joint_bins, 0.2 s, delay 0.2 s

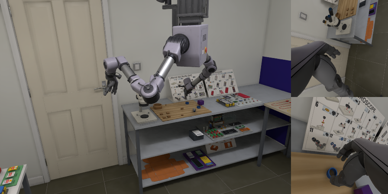R joints -31 37 74 -13 -43 110, 197 -652 878, 5 -5 -100, 18 -98 6, 54, tips 15 12 124, 24 81 125, 5 81 125, -11 40 66, -27 38 59. L joints 8 49 127 68 -90 -59, 450 359 1212, 34 25 -90, -12 97 23, 96, tips 15 12 123, 26 -106 124, 5 -106 125, -16 -106 122, -40 -102 103. Torso joints 762. Base. Camera -341 1468 1639, 41 -85 -33, -91 -42 -5

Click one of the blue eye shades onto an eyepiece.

130 127 125 129 129 126 143 128 128 128 128 128 128 128 128 128 128 128 128 128 128 128 128 128 128 128 128 128 254 128 128 128 128 128 128 128 128 128 128 128 128 128 128 128 128 128 128 128
